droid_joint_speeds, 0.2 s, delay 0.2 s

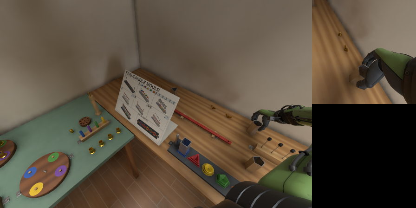R joints -59 95 53 20 121, 329 -743 858, 0 0 -100, 86 -51 0, 57, tips 15 11 125, 24 83 125, 6 83 126, -10 40 66. Torso joints 690. Base. Camera 127 -31 1449, 67 -27 -69, -37 -93 0

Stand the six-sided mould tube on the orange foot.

[0.00, 0.00, 0.00, 0.00, 0.00, 0.51, 0.000, 0.026, 0.000, 0.000, -0.027, 0.000, 0.000, -0.031, 0.000, 0.000, 0.000, 0.000, 0.000, 0.000, 0.000, 0.00]
